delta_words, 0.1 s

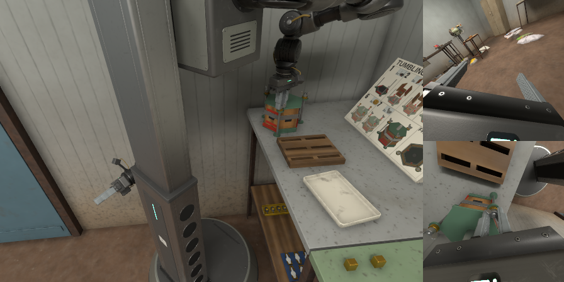R 251 431 848, 0 100 0, -84 0 -54, 19. L -456 675 610, -69 14 -71, -49 63 60, 110. Base. Camera 1422, -3 57 82, 100 5 0

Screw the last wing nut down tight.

R away 1 cw 14 close 4 L right 0 B500500500
